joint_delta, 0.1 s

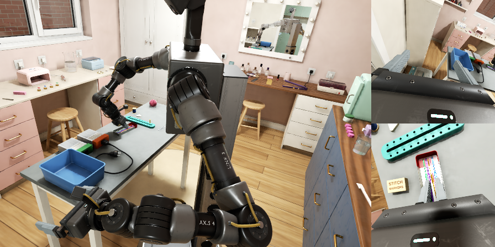R joints 71 34 -125 72 -77 -7 84, 396 -488 33, -36 -45 -82, -78 63 0, 13. L joints -35 41 50 126 -51 6 -117, 393 456 314, 85 -43 -31, -42 -90 9, 110. Torso joints 856. Base. Camera 139 906 811, -9 -88 -46, -99 6 8

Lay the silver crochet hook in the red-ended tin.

R524546502601472477552500 L499499500501500499500500 B500500500
